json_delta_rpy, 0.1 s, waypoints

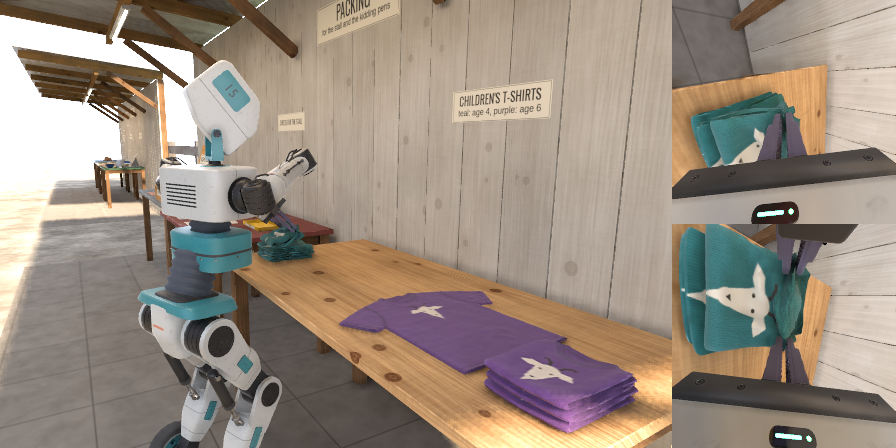R 507 67 140, 70 -19 -68, 63 -28 73, 7. L 554 188 139, 65 -33 -68, 65 -22 73, 9. Base. Camera -894 -1310 506, 77 62 -18, 63 -78 0

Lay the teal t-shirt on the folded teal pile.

{"right": {"position": {"x": 6.2, "y": -2.5, "z": -13.2}, "rotation": {"roll": -0.6, "pitch": -1.0, "yaw": 0.0}, "grip": 0.03}, "left": {"position": {"x": 6.4, "y": -2.0, "z": -13.3}, "rotation": {"roll": -0.6, "pitch": -1.0, "yaw": 0.1}, "grip": 0.04}}
